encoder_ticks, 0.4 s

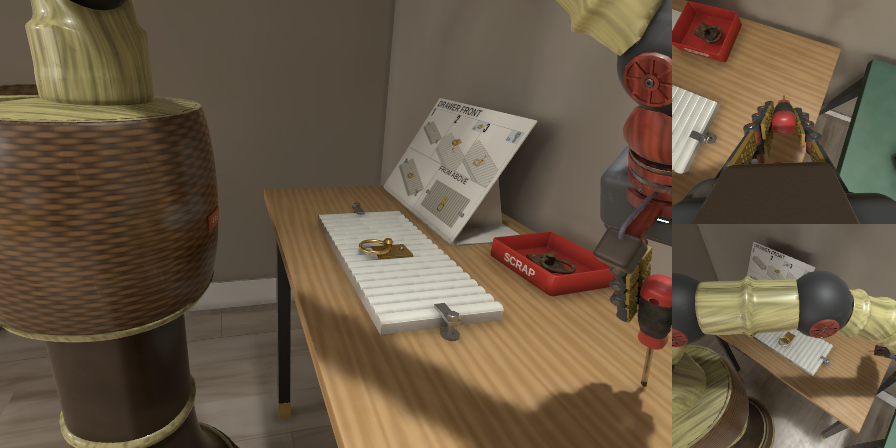R joints 34 43 38 49 43 48 -102, 752 -309 134, 40 34 -85, 63 -77 -1, 31. Torso joints 364. Base. Camera 430 -694 358, -2 93 -37, 100 3 4
2430,2541,2481,2606,2536,2594,889,31,364,0,0,2048

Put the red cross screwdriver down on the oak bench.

2443,2565,2482,2609,2473,2564,911,0,364,0,0,2048
